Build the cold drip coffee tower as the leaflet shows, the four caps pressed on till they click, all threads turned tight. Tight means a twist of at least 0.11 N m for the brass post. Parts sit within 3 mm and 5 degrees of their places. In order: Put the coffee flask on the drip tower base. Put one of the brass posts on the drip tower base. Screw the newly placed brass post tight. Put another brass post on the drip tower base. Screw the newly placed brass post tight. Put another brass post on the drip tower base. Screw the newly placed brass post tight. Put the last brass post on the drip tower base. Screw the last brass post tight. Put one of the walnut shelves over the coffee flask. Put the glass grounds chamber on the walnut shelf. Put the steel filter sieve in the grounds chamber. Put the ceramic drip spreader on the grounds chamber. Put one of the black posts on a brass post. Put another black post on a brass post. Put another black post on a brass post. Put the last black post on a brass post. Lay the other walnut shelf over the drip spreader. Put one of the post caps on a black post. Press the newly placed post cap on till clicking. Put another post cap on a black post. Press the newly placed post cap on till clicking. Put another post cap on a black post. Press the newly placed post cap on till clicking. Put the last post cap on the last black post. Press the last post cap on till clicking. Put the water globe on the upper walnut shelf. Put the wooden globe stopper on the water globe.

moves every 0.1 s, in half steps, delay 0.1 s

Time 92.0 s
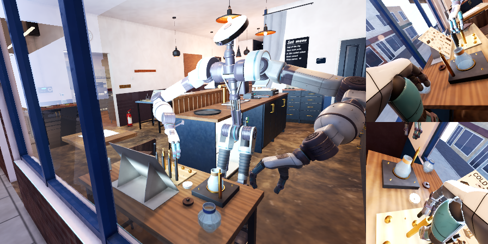C513 R482620538500600496514496401027t522534653i534583654m509581654e447544674 L576613423475597505594526480068t521486653i534398655m509398654e698527473

Rt500504499i500498499m500498499
Rt500498501i500500501m500500501
Rt500502501i500497501m500496501
Rt500502501
Rt500505500i500494500m500495500
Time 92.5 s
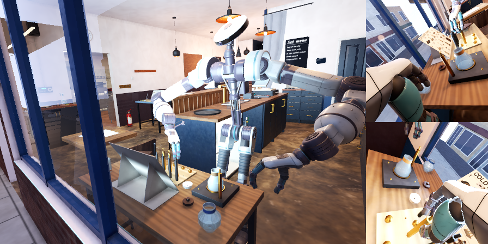C513 R482620538500600496514496401021t522537653i534580655m509578655e447544674 L576613423475597505594526480068t521486653i534398655m509398654e698527473

Rt500506500i500494500m500494500
Rt499505500i500494500m500494500
Rt499505500i500493500m500494500
Rt499500499i500493499m500499499
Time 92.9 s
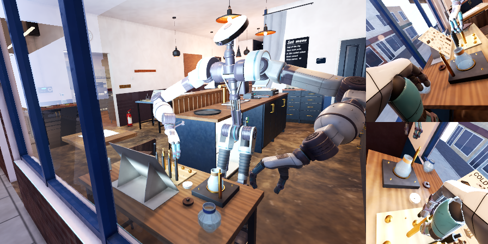C513 R482620538500600496514496401010t522542654i534573655m509572655e447544674 L576613423475597505594526480068t521486653i534398655m509398654e698527473

Ri500493499m500500499
Rt500507498i500498499m500496498
Rt501515497i499497499m499492498
Rt502518496i499496498m499491497
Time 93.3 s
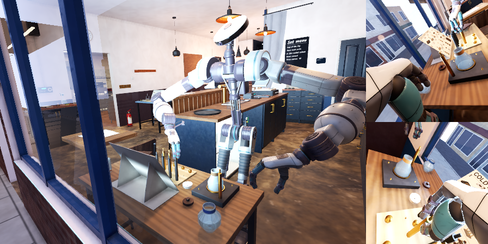C513 R482620538500600496514496401007t521542654i534569655m509571655e447544674 L576613423475597505594526480068t521486653i534398655m509398654e698527473

Rt502516496
Rt501514496i498494498
hold
hold
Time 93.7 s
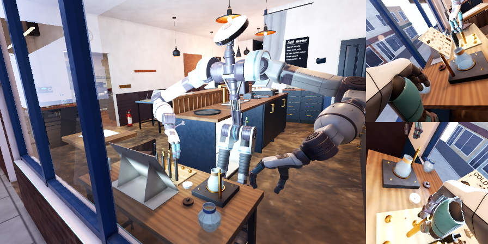C513 R482620538500600496514496401006t522544654i534569655m509571656e447544674 L576613423475597505594526480068t521486653i534398655m509398654e698527473

hold
hold
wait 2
R500486500
R500470500
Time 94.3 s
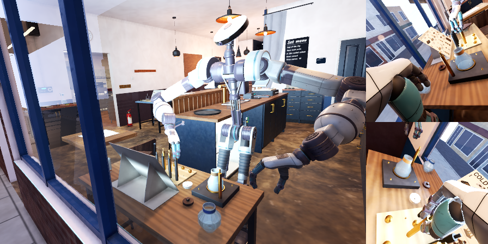C513 R482619538500600496514496401006t522544654i533569655m509571656e447544674 L576613423475597505595526480068t521486653i534398655m509398654e698527473

R501452498t501515495m500491496
R505446497501494498500t501514496
R517450490501476498500t501516495i499493497
R531462484500458500500t501517494i499492497m499490495
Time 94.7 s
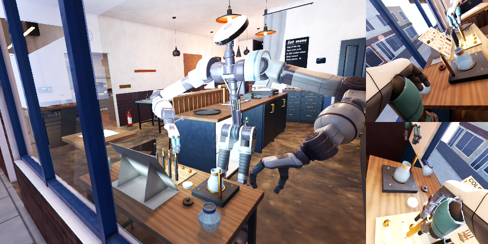C513 R483608537501600496522495403006t522544654i534569655m509571656e444540673 L576612423474597505594526480068t521486653i534398655m509398654e698527473

R539480478500448500500t501519494m499489495
R542492476501442498500i498492497
R542496476501440498500
R544496477501440498500
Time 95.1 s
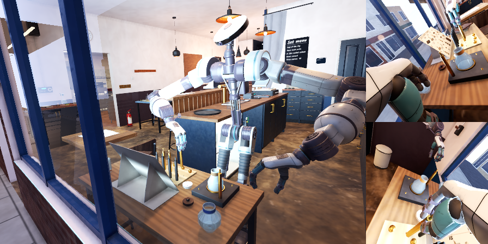C513 R491605533502600496555495417005t522544654i534569655m509571655e441539665 L576613423475597505595526480068t521486653i534398655m509398654e698527473

R544498477502442499500
R544498477502442499500
R542498474502440501500e496516410
R540498474502440501500e500514404
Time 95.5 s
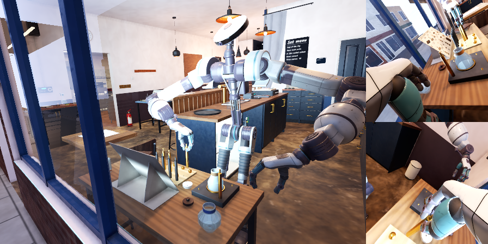C513 R500605528504600497585495448005t522544654i534569655m509571655e440543649 L576613423475597505595526480068t521486653i534398655m509398654e698527473

R537496473502440499500e504514402
R535498472502440499500e507514398
R531498469502440501500e512510396
R528498466502442501500e517506393
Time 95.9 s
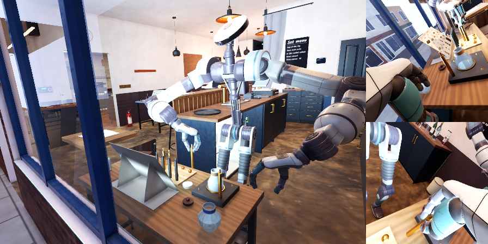C513 R509604522505600499600495496005t522544654i534569655m509571655e441547623 L576613423475597505595526480068t521486653i534398655m509398654e698527473

R525496463502442501500e520500391
R522498465502440501500e524500390
R519498462502440501500e528494392
R516496459501440502500
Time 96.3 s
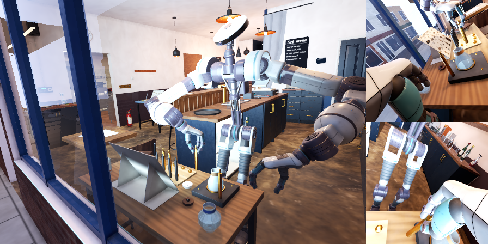C513 R513604515505600501594495534005t522544654i534569655m509571655e444547606 L576613423475597505595526480068t521486653i534398655m509398654e698527473

R512498458501440502500
R510498457501440502500
R507498454499442502500e532460401
R503496453499442502500e524424397
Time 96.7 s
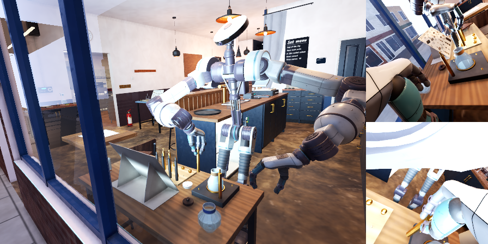C513 R515603506504600503570495571005t522544654i534569655m509571655e451545584 L576613423475597505595526480068t521486653i534398655m509398654e698527473

R499496452499440502500e526400393
R499496452501440502500e533394395
R497496451501442502500e542414408
R495494451499442502500e548448426
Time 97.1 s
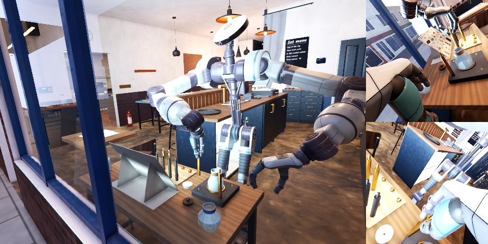C513 R514603496502600505532495595005t522544654i534569655m509571655e457526562 L576613423475597505595526480068t521486653i534398655m509398654e698527473

R497494451500442500500e549452435
R496498453499442502500e551446437
R496502455498446501500e545460450
R498510462498454501500e539482465
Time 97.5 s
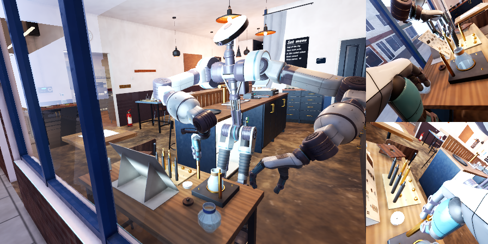C513 R513602486500600505489495599005t522544654i534569655m509571655e468514547 L576612423475597505595526480068t521486653i534398655m509398654e698527473

R498520477499470502500e527500478
R499524487499484502500
R499530496
R500526500498498501500
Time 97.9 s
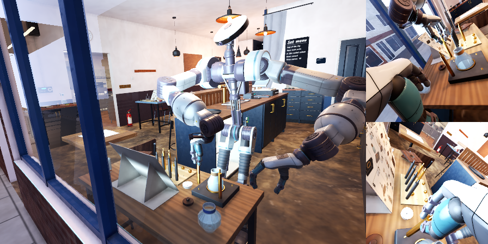C513 R513607481499600506469494595005t522544654i534569655m509571655e474513541 L576613423475597505595526480068t521486653i534398655m509398654e698527473

R500516500
R502506501
hold
hold
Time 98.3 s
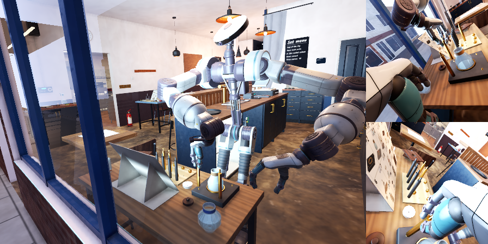C513 R513610481498600505469495595005t522544654i534569655m509571655e475515541 L576612423474597505594526480068t521486653i534398655m509398654e698527473

R501506502
R501510504
R501512504
R499510502
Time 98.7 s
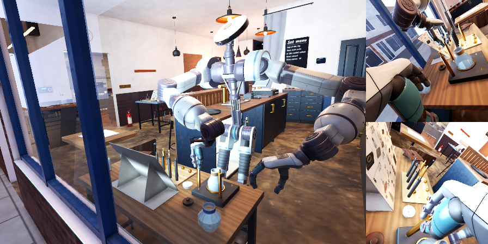C513 R513611481498600505469495595005t522544654i534569655m509571655e475516541 L576613423475597505595526480068t521486653i534398655m509398654e698527473

R499510502
R499508502
R500508500
R500508500
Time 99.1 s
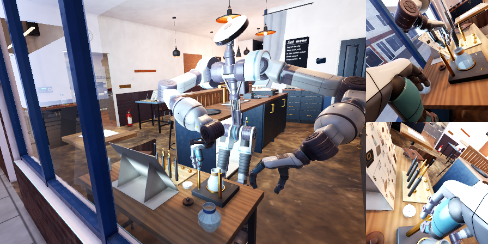C513 R513613482499600505469495595005t522544654i534569655m509571655e475517542 L576613423475597505594526480068t521486653i534398655m509398654e698527473

R500508500
R500508500
hold
hold
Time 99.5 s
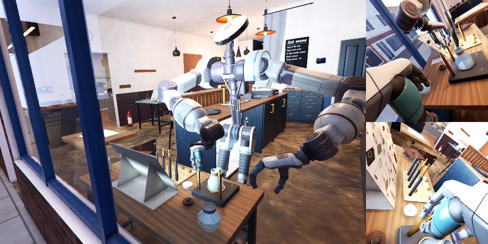C513 R512615481498600504469495595005t523544654i534569655m509570655e475518542 L576613423475597505595526480068t521486653i534398655m509398654e698527473

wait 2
R501504502t500520493
R501504502500508500500m499489495
R499504502500550500500e490516512
R499504504500594500500
